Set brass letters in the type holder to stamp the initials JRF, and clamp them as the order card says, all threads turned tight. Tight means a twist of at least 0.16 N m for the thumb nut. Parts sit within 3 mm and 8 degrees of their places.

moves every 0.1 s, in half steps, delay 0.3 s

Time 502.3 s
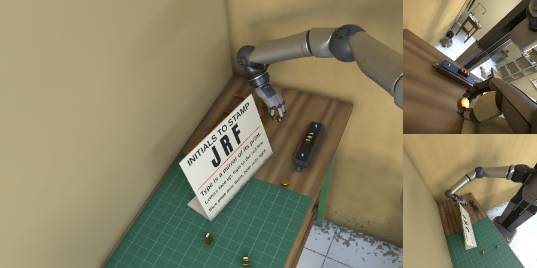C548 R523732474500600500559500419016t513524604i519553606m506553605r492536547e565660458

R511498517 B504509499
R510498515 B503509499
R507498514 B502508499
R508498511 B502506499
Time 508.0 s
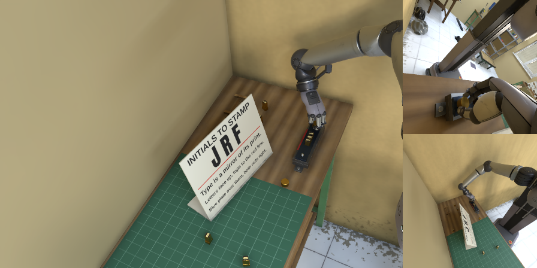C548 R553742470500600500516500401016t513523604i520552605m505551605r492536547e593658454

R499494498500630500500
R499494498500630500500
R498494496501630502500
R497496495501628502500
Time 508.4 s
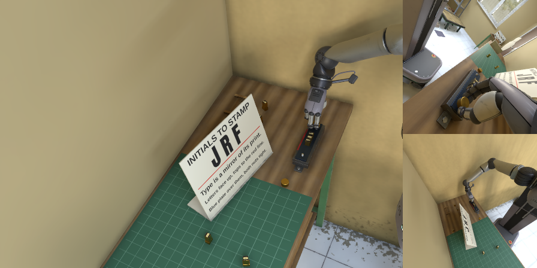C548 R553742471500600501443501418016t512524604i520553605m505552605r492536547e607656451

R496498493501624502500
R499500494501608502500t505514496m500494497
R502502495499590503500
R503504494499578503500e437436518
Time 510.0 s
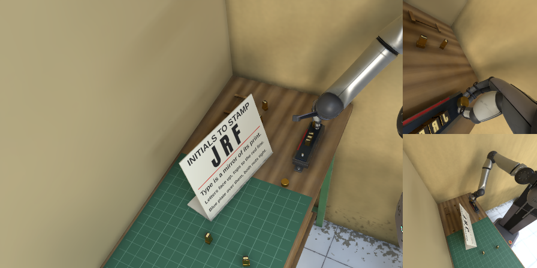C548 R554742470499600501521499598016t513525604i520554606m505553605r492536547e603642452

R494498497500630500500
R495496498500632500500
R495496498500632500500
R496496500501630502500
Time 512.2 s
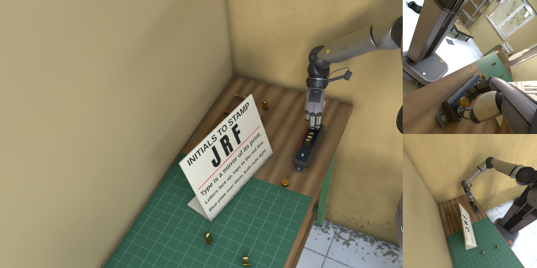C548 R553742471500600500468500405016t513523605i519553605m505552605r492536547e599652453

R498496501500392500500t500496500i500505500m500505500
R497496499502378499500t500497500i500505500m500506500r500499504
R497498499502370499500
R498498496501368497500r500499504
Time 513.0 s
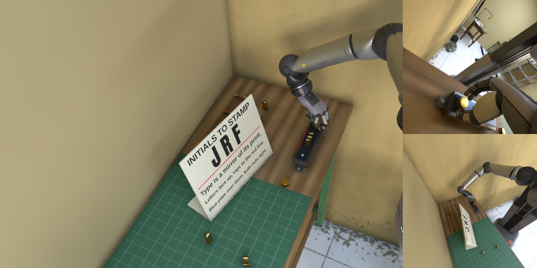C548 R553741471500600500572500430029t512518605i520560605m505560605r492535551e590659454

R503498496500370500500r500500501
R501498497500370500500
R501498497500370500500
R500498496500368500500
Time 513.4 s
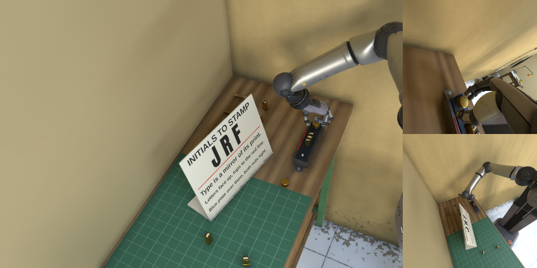C548 R553741470500600500600500507030t512518605i520560605m505560605r492534555e590659454

R502498495500368500500
R503498496500368500500e551440484
R504500498501368502500
R504498498502368499500
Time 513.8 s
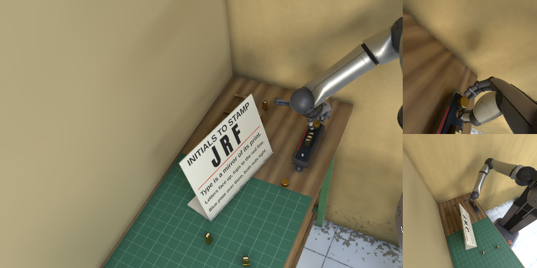C548 R553741470500600500562500578030t512518605i520560605m505560605r492534555e598654454

R502498499500370500500
R503500501500374500500e533448478
R504502503500378500500
R504500503500384500500
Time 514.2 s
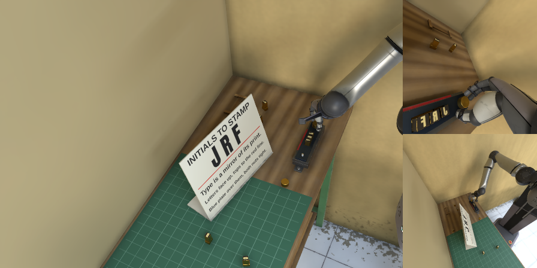C548 R554741470500600500484500599030t512518605i520560605m505560605r492534555e608643450

R501500502500386500500
R500498500500384500500
R498496501499378498500
R497496499499372498500
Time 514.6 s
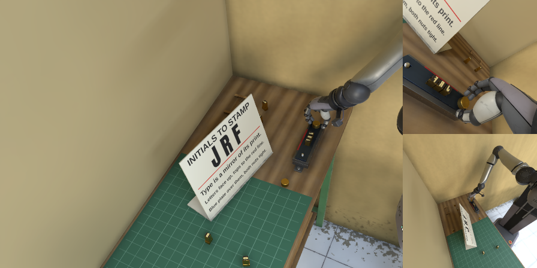C548 R554741470500600501420500560030t512518605i520560605m505560605r492534555e613636447

R495498498499368498500e480556518
R496498497497368499500
R495498496497368499500
R496496497500368500500
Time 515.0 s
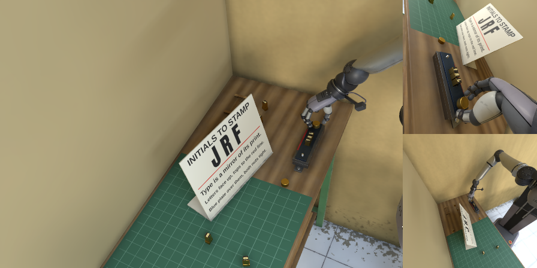C548 R554741471500600501401500486030t512518605i520560605m505560605r492534555e620644445

R496498497500368500500
R498498496499370498500
R498500496499380498500
R498500496499398498500
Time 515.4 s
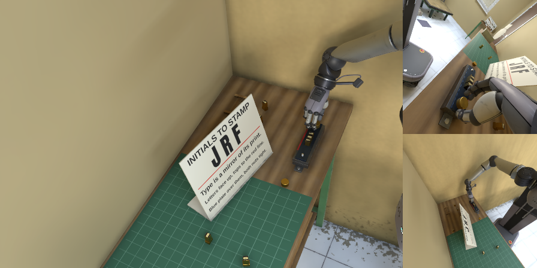C548 R554741471500600501444501417030t512518605i520560605m505560605r492534555e610652451

R500498496499434498500
hold
hold
hold
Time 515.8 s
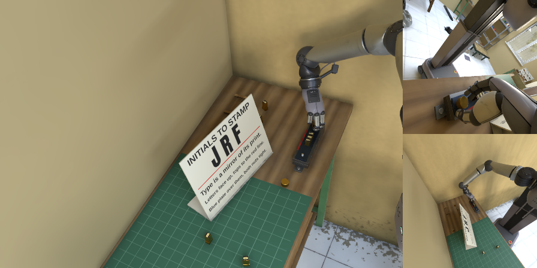C548 R553741471499600500512500401030t512518605i520560605m505560605r492534555e596657454

R499500498
hold
hold
hold
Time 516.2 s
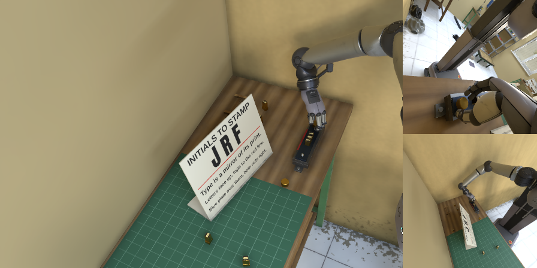C548 R553741470500600500519500402030t512518605i520560605m505560605r492534555e594658454

R502500499t500506500i500495500m500495500
R503502501
Rt500506500i500495500m500495500
Rt500505500i500495500m500495500
R499500498t500506500i500499500m500498500
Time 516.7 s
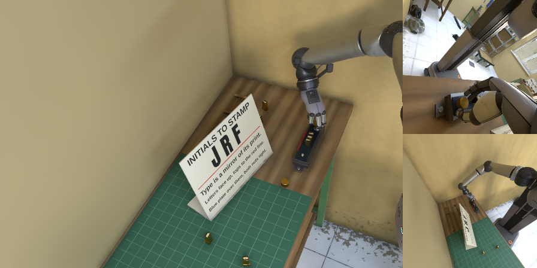C548 R553741471500600500519500402025t512521605i520558605m505558605r492534555e594658454

Rt501505498i500497499m500498499
Rt501510496i499495498m500496498r500500498
R499500498500506500500t501514495i499492498m500494497
R499498498500536500500r500500497
R500498500500570500500
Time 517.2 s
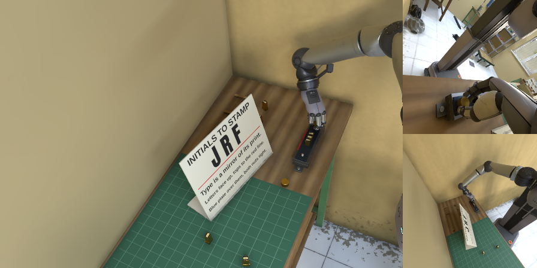C548 R554742471500600500519500402018t513525605i520555605m505555605r492534555e594658454

R502498499500602500500i499493498r500500498e554476491
R501496497501618502500t502513496m499494498r500500498
R501496497500626500500
R499496498500628500500r500500498
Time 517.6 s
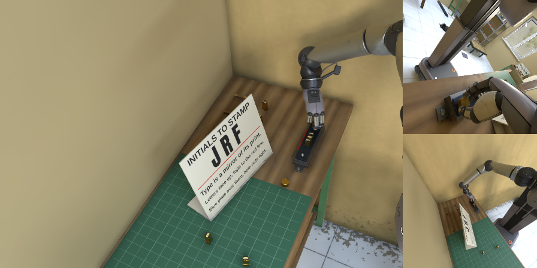C548 R554742471500600500492500400016t512526604i520554606m506554605r492534552e596657454

R499496498500628500500e576460468
R499496498501628502500r500501498
R499498498501626502500
R501500497501626502500
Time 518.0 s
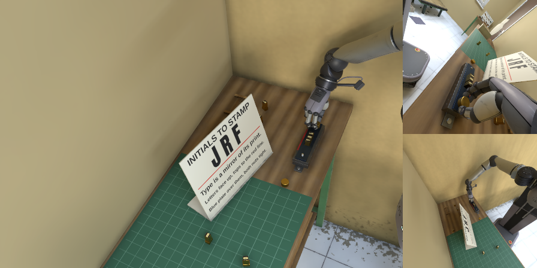C548 R554742471501600500423500436016t512526604i520554605m505554605r492534550e610652450

R502500499500622500500t503514496r500501499
R504502498500618500500
R504500498501610502500e458462511
R501500497503604501500
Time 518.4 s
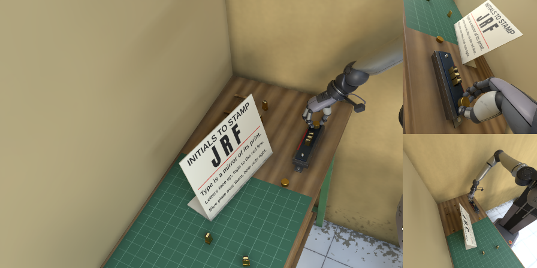C548 R554742470500600500401500510016t511526604i520554605m505554605r492535548e619644445

R501498497502604499500
R501498497501608497500
R500498496499614498500
R498498496499620498500t503513496i498492497r500501499
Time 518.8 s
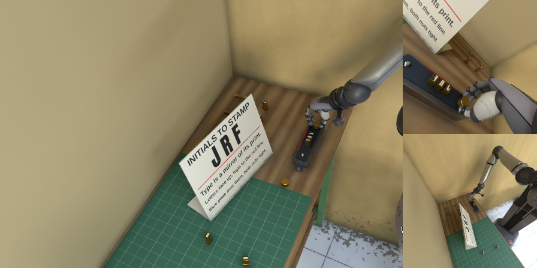C548 R554742470499600500430499572016t512526604i520555605m505554605r492536548e613636447

R498498496501624497500
R497498499501626497500
R497498499501628497500
R497498499502628499500
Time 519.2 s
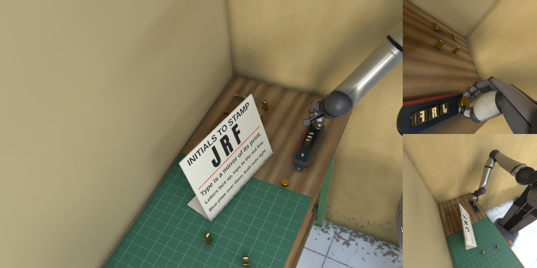C548 R554742470499600500496500600016t512526604i520555605m505554605r492536547e608641450

R498498501502628499500
R498498501500626500500
R500498500500626500500
R501498502500628500500
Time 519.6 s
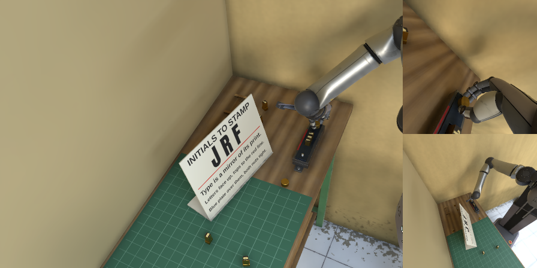C548 R553742470500600500569500572016t513526604i520555605m505554605r492537547e599653453

R501498502500628500500
R501498502500628500500
R501496502500626500500
R501496502500626500500
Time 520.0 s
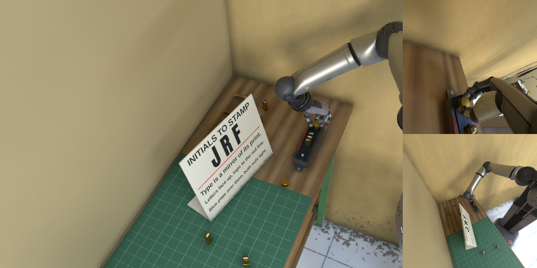C548 R553742470500600500600500500016t512526604i520554605m505554605r492537547e591658454

R501498502500628500500
R501498502502628499500
R503498501502628499500
R502498499500626500500
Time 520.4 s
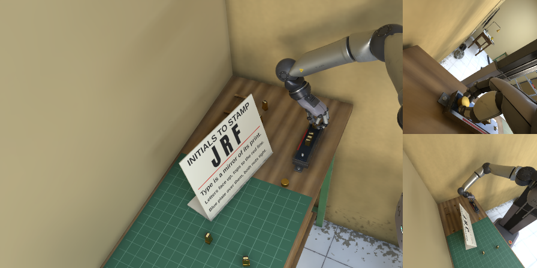C548 R553742471500600500570500428016t512526604i520555605m505554605r492537547e589660454

R502498499501618502500
R501498497501602502500
R501498497500566500500
R501498497500532500500
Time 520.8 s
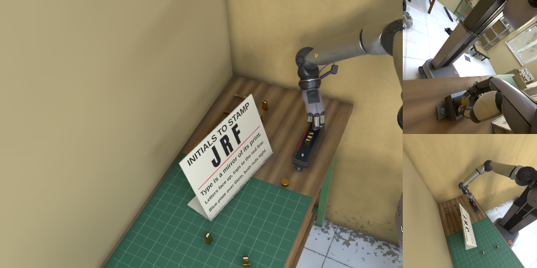C548 R553742471500600500497500400016t513526604i520555605m505554605r492537547e594657454

hold
hold
hold
Rt501507498i499496499m500497499
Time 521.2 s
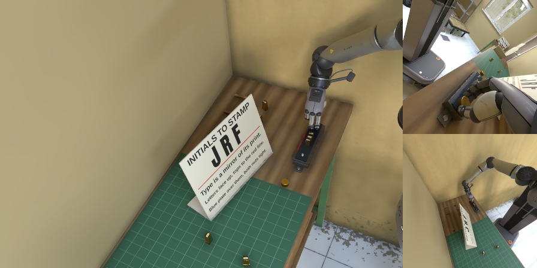C548 R554742471500600500459500409016t513526604i520555605m505554605r492537547e601653453

R498496496500492500500t501500500i500500501m500499500
R499494498500462500500t500499500i500502500m500502500
R499494498500426500500t500498500i500503500m500503500
R500496500500396500500t500497500i500504500m500504500
R497496499500380500500t500497500i500503500m500504500
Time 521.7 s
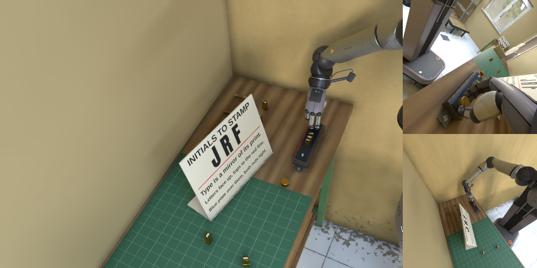C548 R554742471500600500460500408017t513525604i520555605m504554605r492537547e602653453

R497498499501374497500t500496500i500501500m500502500r500499502
R497498499501370497500m500501500r500499504
R499498498502370499500m501501500r500499504
R498498496500370500500i500501500r500499505
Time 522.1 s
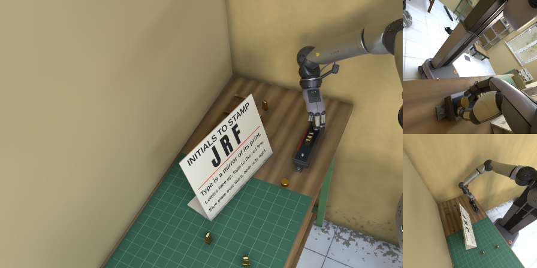C548 R554741471499600500516500401024t513522605i520559605m504558605r492537547e594657454

R500498496500370500500r500499504
R500498496500370500500r500499504
R501498497502372499500
R501498497502372499500
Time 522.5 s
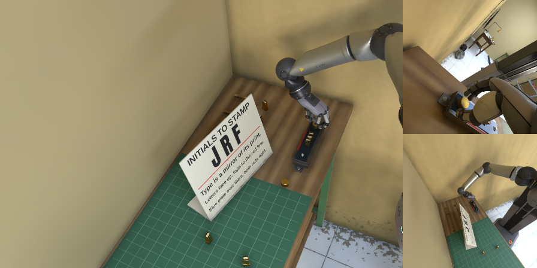C548 R553741471500600500583501445028t513519605i520559605m505560605r492535551e589659454

R500498496500372500500
R500498496500370500500
R501498497500370500500
R501498497502370499500
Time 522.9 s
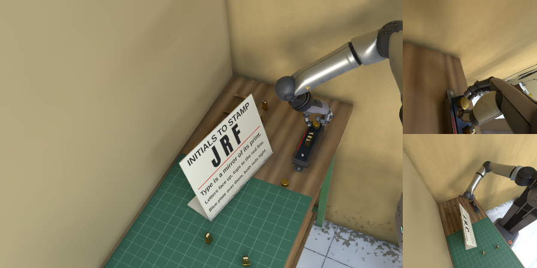C548 R553741471500600500597500523029t513519605i520560605m505560605r492534555e592658454

R501498497500370500500e560446481
R504498498500370500500
R504498498500370500500
R502498499500370500500
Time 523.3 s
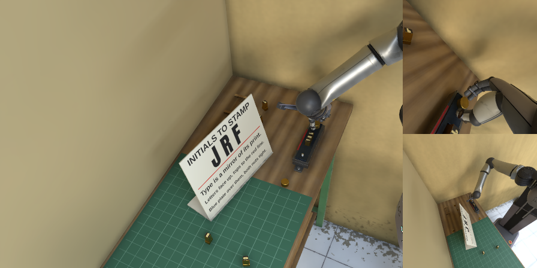C548 R554741470500600500549500587029t513519605i520560605m505560605r492534555e603653453

R503500501500372500500e539452475
R504500503501372502500
R504500503500372500500
R502498504500372500500
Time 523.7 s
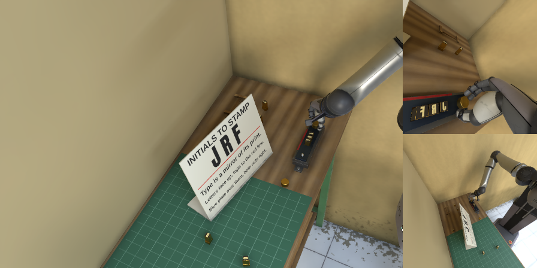C548 R554741470500600500470500595029t513519605i520560605m505560605r492534555e613643448

R501498502500374500500
R498498501500372500500
R497500499499372498500
R497498499499370498500
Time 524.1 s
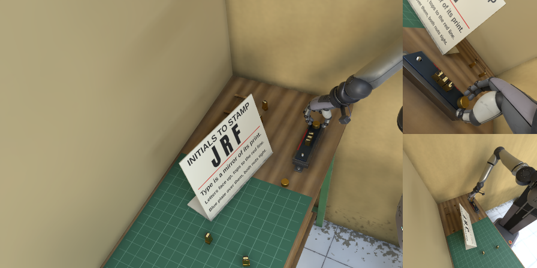C548 R554741470500600501410500543029t513519605i520560605m505560605r492534555e618638445

R496498497499370498500
R496498497499370498500
R496498497499370498500
R496498497499372498500
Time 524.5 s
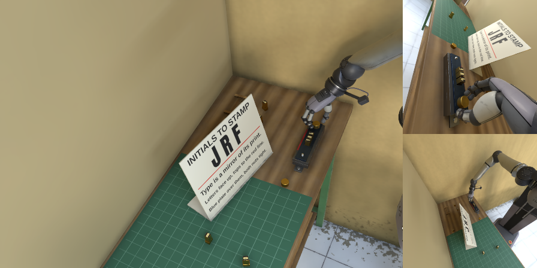C548 R554742471500600501407500464029t513519605i520560605m505560605r492534555e615646448

R495498496499380498500
R497498495499396498500
R498498496499432498500
hold
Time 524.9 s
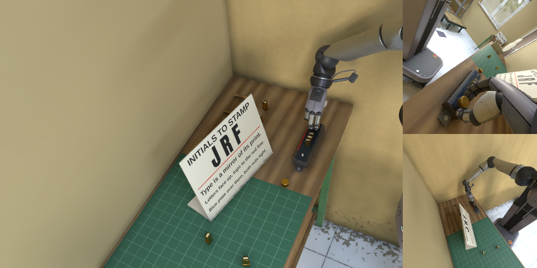C548 R554741471500600501463501407029t513519605i520560605m505560605r492534555e603654453

hold
hold
hold
hold
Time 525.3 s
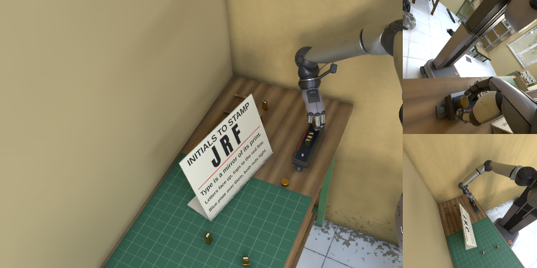C548 R553741471500600500510500401029t513519605i520560605m505560605r492534555e595657454

hold
R500500496t500505500i500495500m500495500
R502504495
Rt500505500i500495500m500495500
R500504496t500504500i500495500m500495500
Rt500499500i500495500m500495500
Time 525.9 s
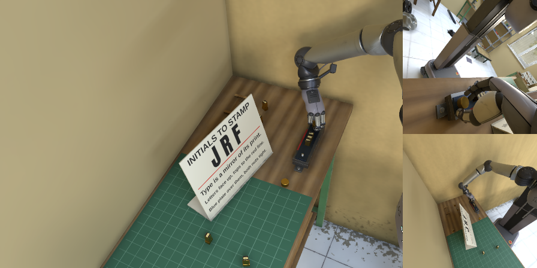C548 R553742471500600500511500401027t513520605i520559605m505559605r492534555e594657454

R499500498t500501500i500499500m500499500
Rt501511497i499497498m500498498r500500499
R500498500500506500500t502520494i499493497m499494497r500500497
R500498500500536500500t502524491i499490496m499490495
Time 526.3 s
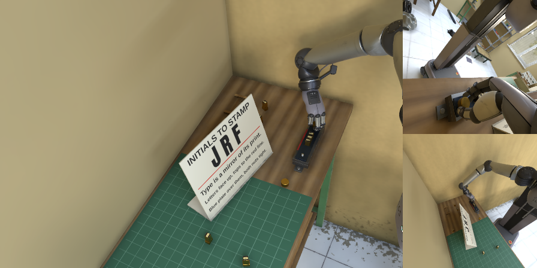C548 R554742470500600500510500401018t513523605i520553606m505553605r492534555e594657454

R499496498500570500500t502522492
R501496497501602502500i498489497r500500498
R501496497501618502500m500490496r500500498
R501496497500626500500i498490497r500500498e568456479
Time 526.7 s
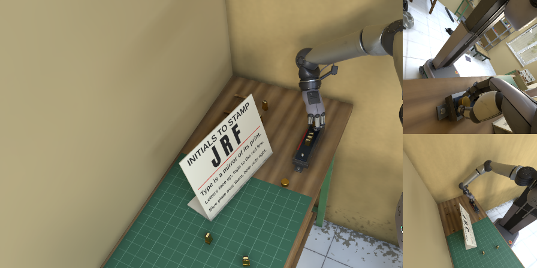C548 R554743471500600500504500400015t513526604i520553605m505553605r492534553e595657454

R501496497500626500500
R499496498500626500500r500500498
R501496497501626502500e556458473
R502496499501628502500
